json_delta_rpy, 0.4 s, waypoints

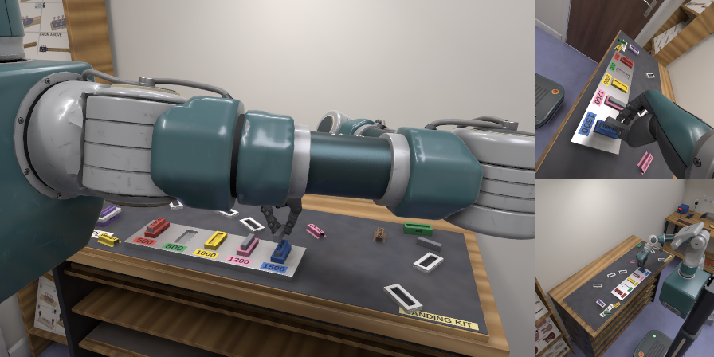R 428 -202 89, 1 -1 -100, 17 99 0, 8, tips 14 33 125, 24 55 126, 6 57 125, -10 41 58, -22 41 52. Base. Camera -244 -396 456, 89 29 -36, 32 -95 1

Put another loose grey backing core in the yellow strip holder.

{"arm": {"position": {"x": -1.3, "y": 96.3, "z": -4.6}, "rotation": {"roll": 0.0, "pitch": 0.2, "yaw": 6.9}, "grip": 0.00, "thumb": {"thumb_x": 1.4, "thumb_y": 8.9, "thumb_z": -2.3}, "index": {"index_x": -1.3, "index_y": -5.5, "index_z": -1.9}, "middle": {"middle_x": -0.5, "middle_y": -3.0, "middle_z": -1.0}, "ring": {"ring_x": -0.2, "ring_y": 0.2, "ring_z": -0.1}, "little": {"little_x": 0.4, "little_y": 0.0, "little_z": -0.2}}, "base": {"forward": 0.0, "left": 0.1, "turn_left": 0.0}}
